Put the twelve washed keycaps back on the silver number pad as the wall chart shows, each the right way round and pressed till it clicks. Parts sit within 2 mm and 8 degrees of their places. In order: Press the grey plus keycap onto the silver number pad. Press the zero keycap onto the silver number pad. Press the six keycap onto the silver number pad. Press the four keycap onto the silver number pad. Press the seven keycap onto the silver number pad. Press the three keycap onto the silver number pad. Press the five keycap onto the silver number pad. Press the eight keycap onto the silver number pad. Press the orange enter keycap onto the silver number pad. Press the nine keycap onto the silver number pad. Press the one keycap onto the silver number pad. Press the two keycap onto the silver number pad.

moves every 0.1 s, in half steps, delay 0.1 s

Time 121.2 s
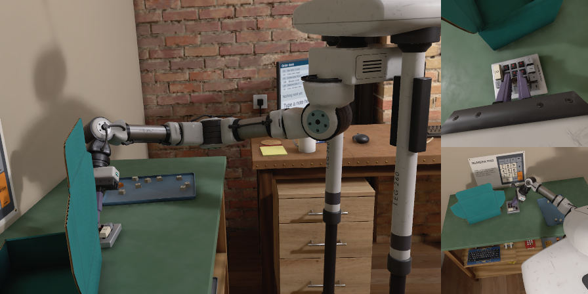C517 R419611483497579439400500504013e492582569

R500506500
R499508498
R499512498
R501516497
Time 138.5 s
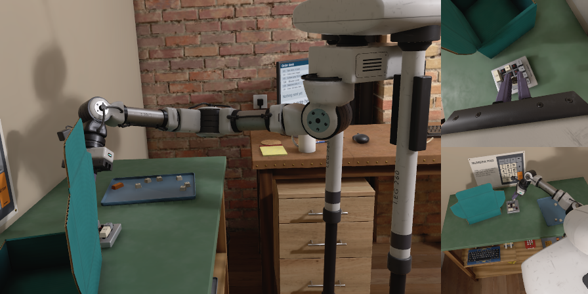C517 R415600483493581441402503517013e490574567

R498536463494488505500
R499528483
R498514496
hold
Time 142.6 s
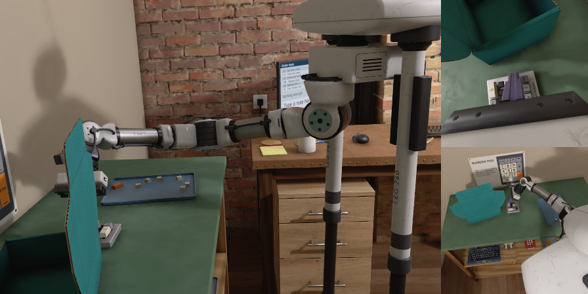C517 R414610474497577436400501505000e488582561

R501518497
hold
hold
hold
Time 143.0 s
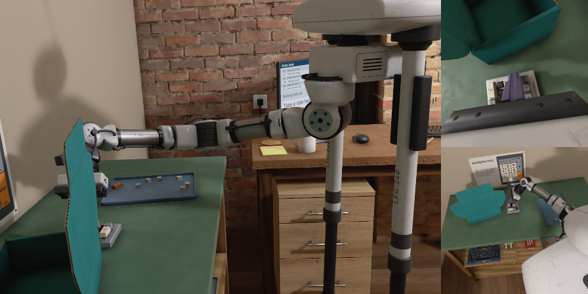C517 R414611474497576436400500505000e488582561

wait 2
R499510498
R500502500
R500492500
R502478504
R507456519500502500500
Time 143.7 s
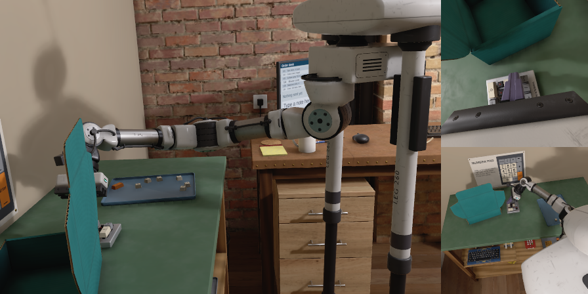C517 R414611474497577436400501505000e488582561

R513444540502506499500
R521446572504516500500
R528458600508526498500
R535474621510534497500
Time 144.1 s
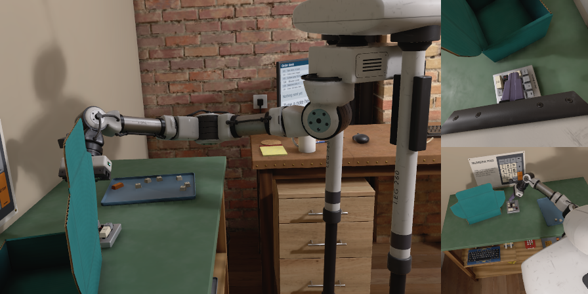C517 R416601481494578437401501510000e491577568

R538484626509538496500
R538494630507542497500
R538498630506542499500
R538500630504542500500
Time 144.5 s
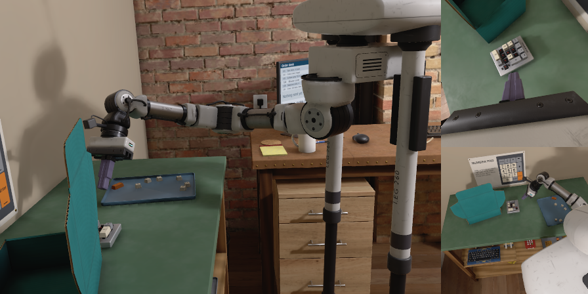C517 R424597506480581445407501535000e505575587

R539500628503542501522e596508567
R540502630501542502500e604516561
R540502630499542503500e607516553
R538500630497542504500e607514544
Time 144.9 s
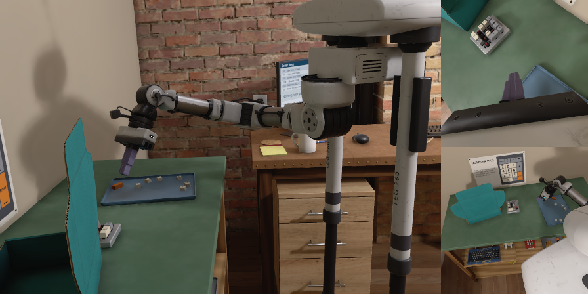C517 R432597532464582455421499561000e526577602

R537504629497542504500e605520534
R539512628496540506500
R540520625495538507500
R535536610493532508500
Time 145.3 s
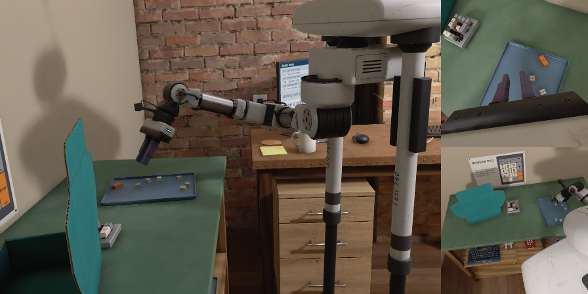C517 R440598558450579466442499581022e547581609

R527550589494526505500
R517560554496516502500
R508558527498508501500
R503546507
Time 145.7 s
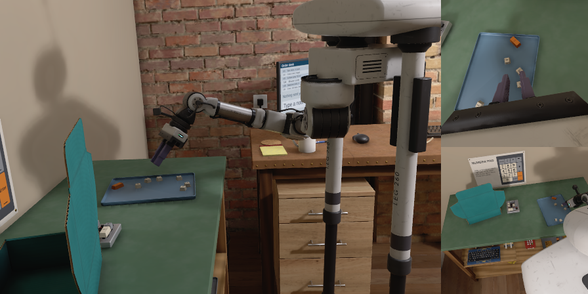C517 R445607576441576472458501591022e563590609

R502530504
R500514500
hold
hold
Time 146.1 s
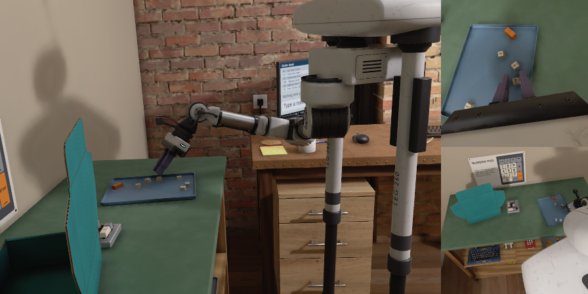C517 R446614577440575473459501591022e566594608

hold
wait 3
R500504500501502502500
R499510498
R499512498
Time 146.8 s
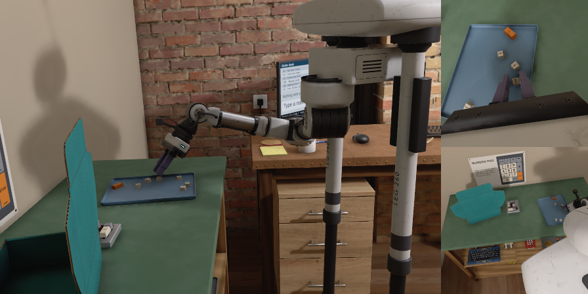C517 R446614577440575473460500592022e566594608

R500512500
R501510502502500499500
hold
R500502500
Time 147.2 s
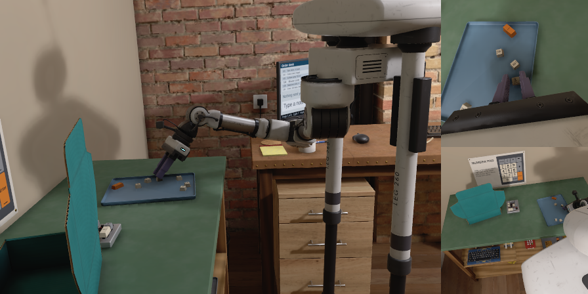C517 R446616577440576474460500592022e566596607

hold
R500500500500500500478
hold
hold
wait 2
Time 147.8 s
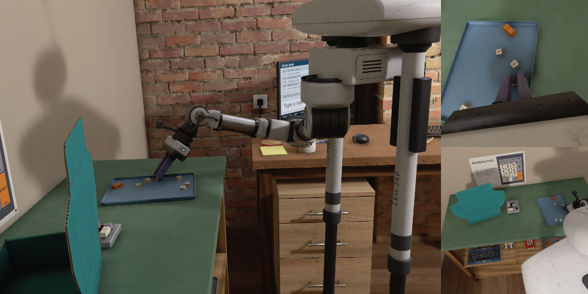C517 R446616577440576474460499592014e566596607

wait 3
R500490500
R499476498
R497452488500502500500
R492434475500504500500
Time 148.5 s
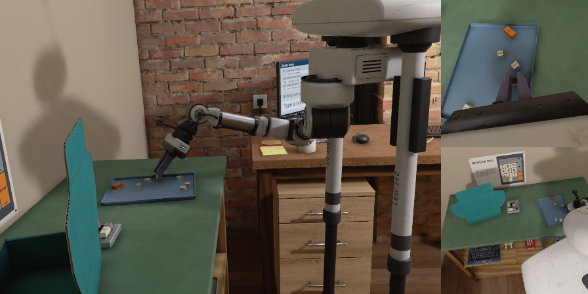C517 R446613577440576474460500592013e566594608

R484426443500508500500
R477432414499512498500
R471450388501516497500
R468470378502520499500e404464490
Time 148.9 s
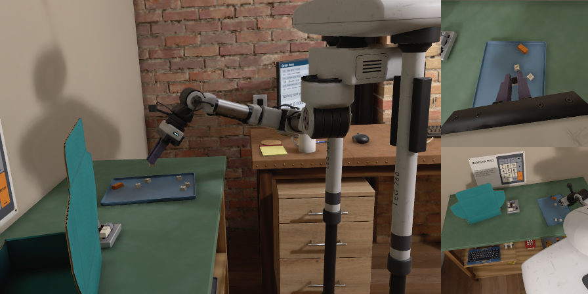C517 R442600564439576478466500594013e558586610

R466486374502520499500
R466494374500520500500
R466498372500520500500
R467500371501520502500
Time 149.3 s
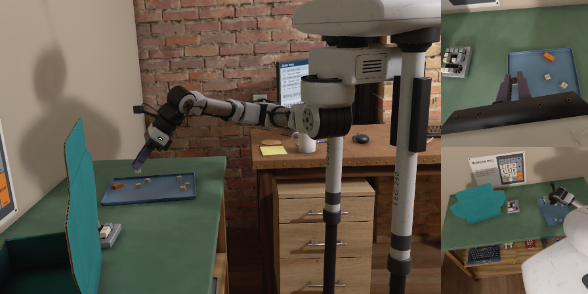C517 R436597538437577487479500598013e537579606

R467500371501520502500
R467500371499520503500
R467504371499520503500
R471508374501518502500
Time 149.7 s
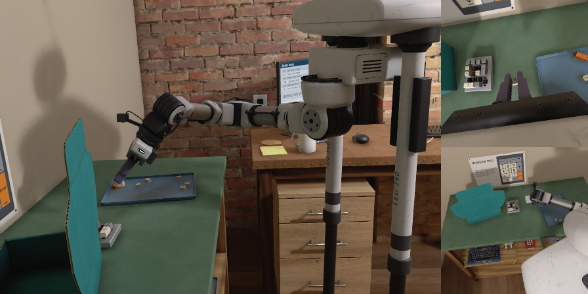C517 R429597513436576495493500600013e512574593

R472516385501516502500
R475524397499514503500
R480534421499510503500
R488540446
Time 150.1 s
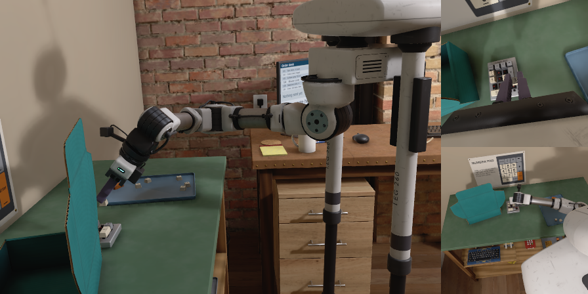C517 R423601490435576502504500600013e493572574

R493534472
R498524487
R500512496
R500506500
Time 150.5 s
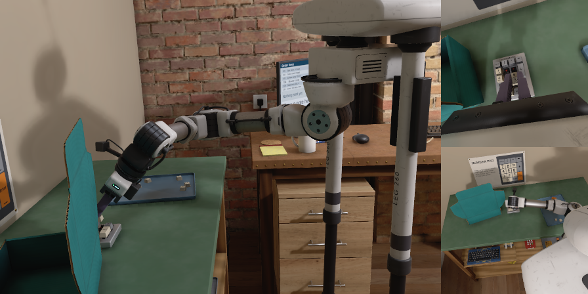C517 R422607485434575503505500600013e489574567

hold
hold
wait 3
R503506496
R505512496
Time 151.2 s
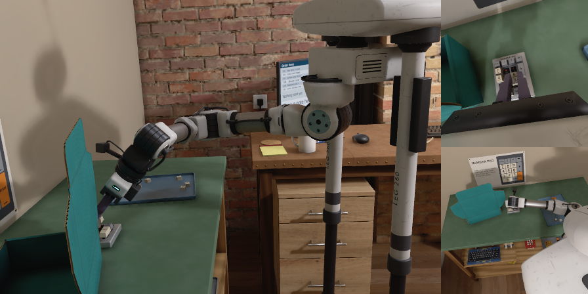C517 R422608485435576503504500600013e490575567

R505516496500498500500
R502514499
hold
R498504501
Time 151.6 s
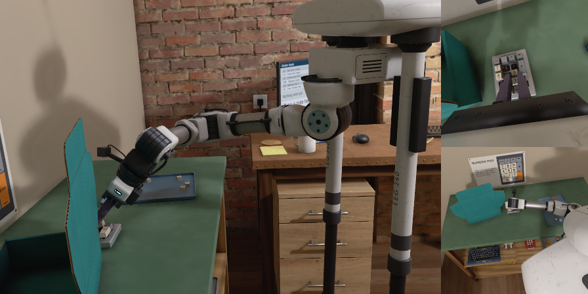C517 R423610484435576502504500600013e490576567

hold
R500502500
hold
hold
hold
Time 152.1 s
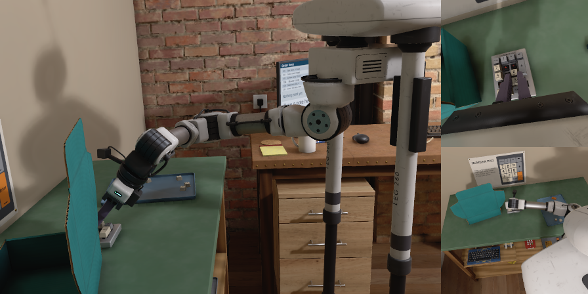C517 R423611484434576502504500600013e490577567

hold
R499500503
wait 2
R500504500
R500506500
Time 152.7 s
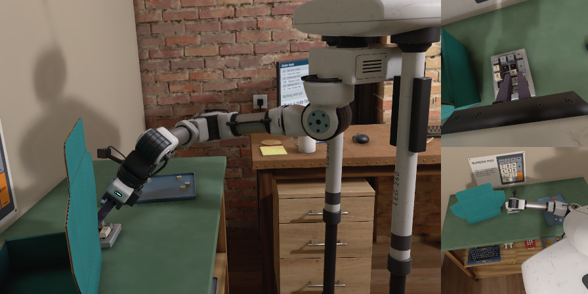C517 R422611485434576502504500600013e490577567

R500508500
R498510501
R498512501
R496516502
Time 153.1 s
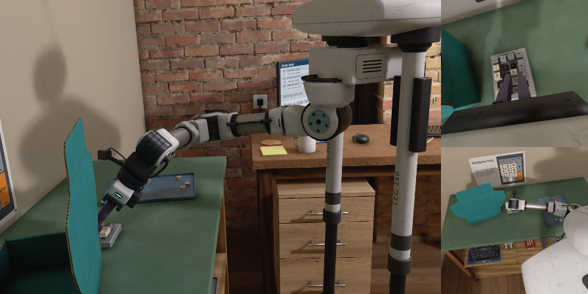C517 R422612484434575502503500600013e490577567

hold
R496514502
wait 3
R499508503
R499502503502502499510
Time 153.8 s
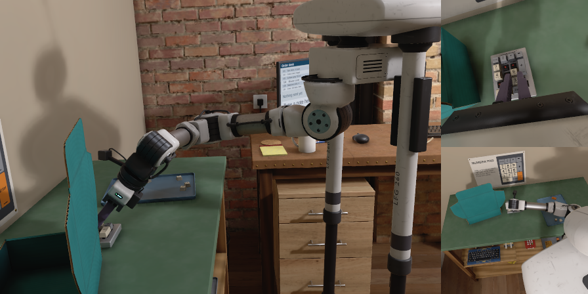C517 R422612484434575502503501600013e490578567

R501500502502502499505
hold
hold
R500498500
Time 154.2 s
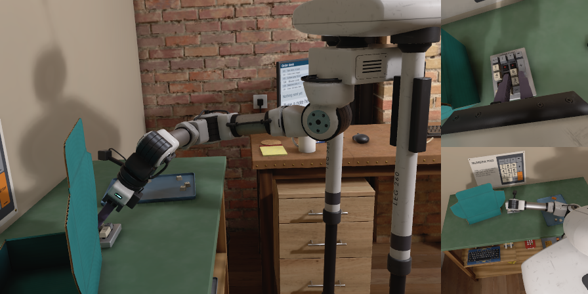C517 R422612485434575503504500600018e490577567

R500488500
R502472504499500498500
R511450519496506495500
R522436541491516491500
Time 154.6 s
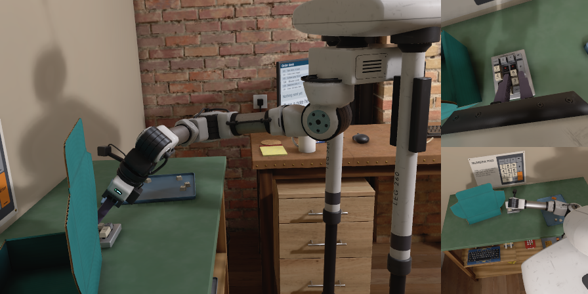C517 R423608485435576503505500600018e490576567

R535444570481534484500
R548462592474552477500
R554480605471564472500e538474557
R556492604473570471500e544428565
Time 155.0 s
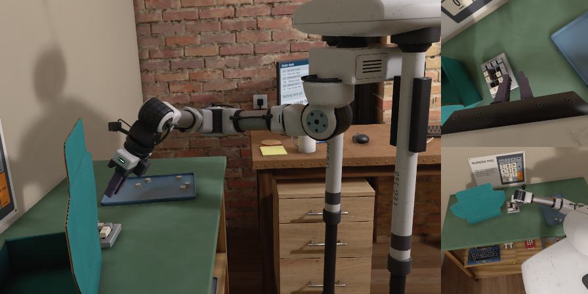C517 R431598500446584507531512594018e494574574

R551496606476574474500
R547502608482576476500
R537502611486578476500
R530504614491578477504
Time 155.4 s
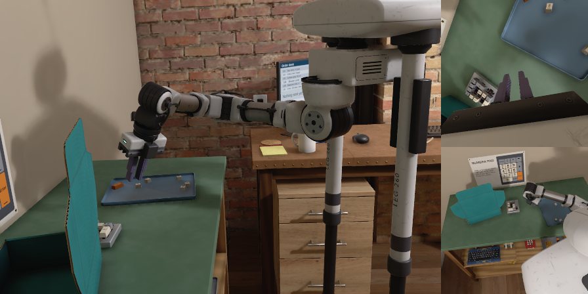C517 R441598521467593516575515565018e503566585

R519502615495578480500
R512502614500578482500
R501500613505580482500
R494500612510580484500e528352509
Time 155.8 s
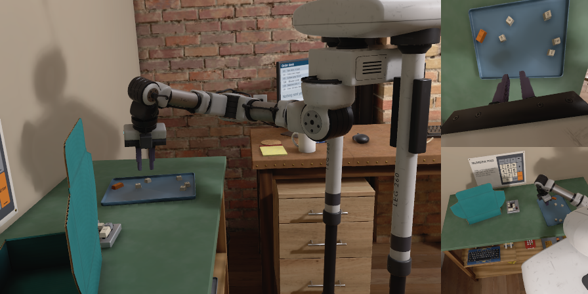C517 R444598544491597524599505516022e509567591

R487504608514578487500e529280486
R486506615520580491500e509340473
R485526607521574492500
R481542586521562492500e469508477
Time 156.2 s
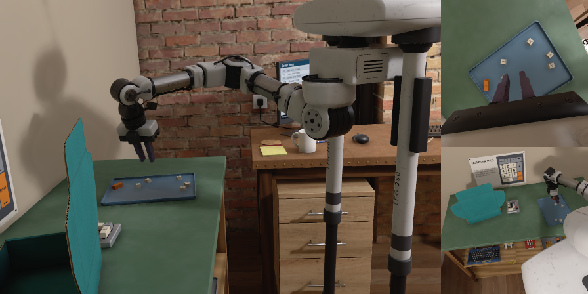C517 R442600566516594531592497462022e512539589

R489558561517542494500e472510478
R493562532513524498500e480516485
R496554511
R499536503
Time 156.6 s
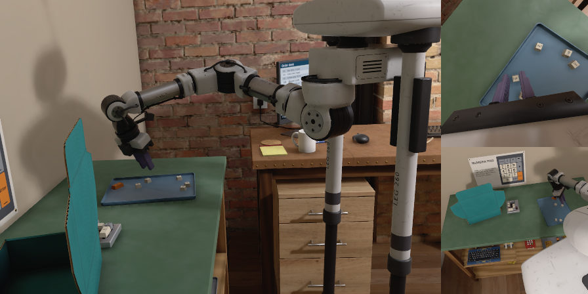C517 R440611577528590535579500438022e507541586

R500516500500500500500
hold
hold
hold
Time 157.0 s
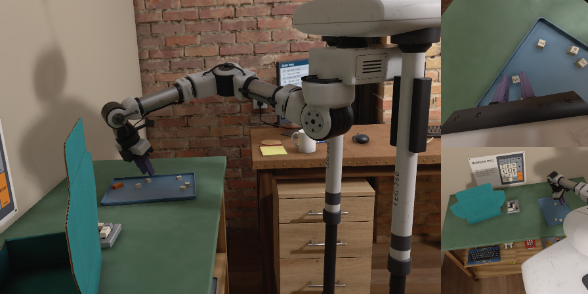C517 R440614577528589535579500438022e506544585

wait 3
R500506500
R499512503
R499518503
R501518502
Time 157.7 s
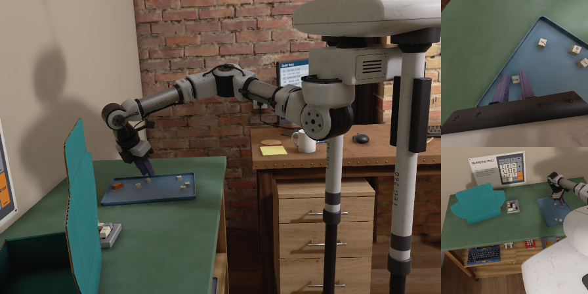C517 R440616577528589535579500438022e506544586

R502514499
R500508500
hold
hold
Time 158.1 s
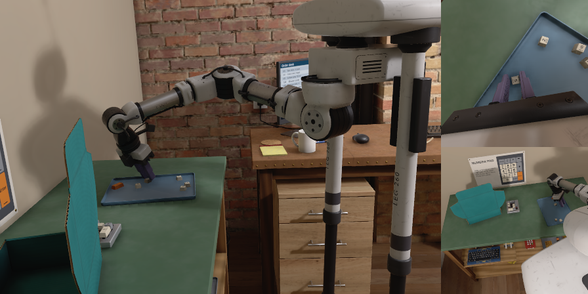C517 R440618577528589535579500438022e506546586

hold
R500500500501500502478
hold
hold
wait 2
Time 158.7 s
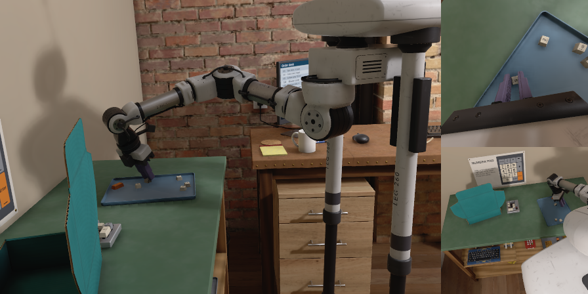C517 R440618577527590535579501438014e506546586

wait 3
R500488500
R501472497497498499500
R497448488494492496500
R495432476488480493500
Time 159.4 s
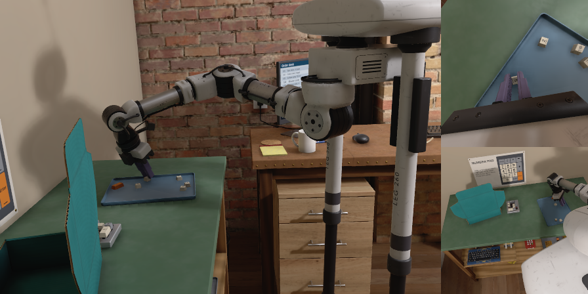C517 R440616577527590535579500439014e506544586

R488432461480462490500
R485446450471446485500
R482464444466436485500
R482476444464432486500
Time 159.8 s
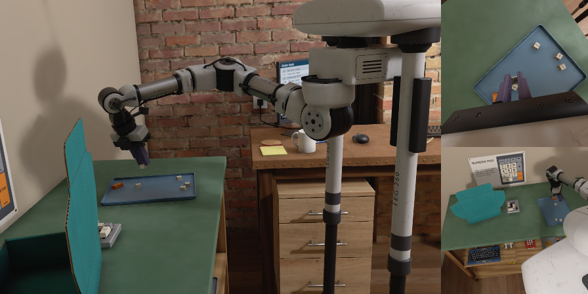C517 R438603570526592529591488460014e506540584

R484484443466430490500
R483490442467430491500
R481494438468430493500
R481498436468430493500
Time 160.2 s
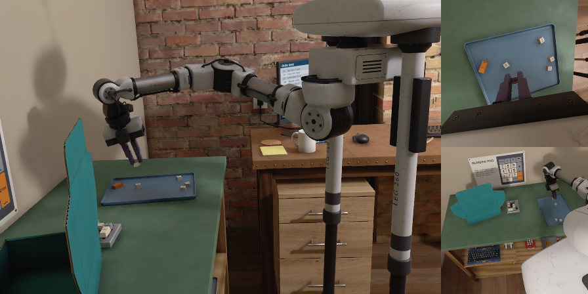C517 R434599559521596519597476511014e504541582

R482500435469430495500
R482502435469428499500e486514489
R482502435470428501500e487504486
R484502434470428503500e487506486
